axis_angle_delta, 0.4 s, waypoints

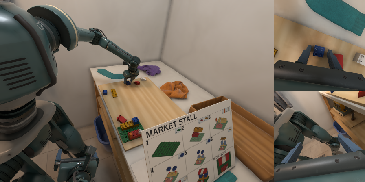R 191 -40 851, -48 77 -42, 87 36 -35, 110. L 311 575 839, -23 31 -92, 79 61 1, 49. Base. Camera 413 -305 1361, -2 82 -57, 99 8 8

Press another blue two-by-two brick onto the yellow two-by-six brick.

right position: 0.0 0.0 0.0
left position: 0.0 0.0 -0.6; rotation: 0.68 -0.72 -0.11 0.6; gripper: 0.9
base: 0.0 0.0 0.0
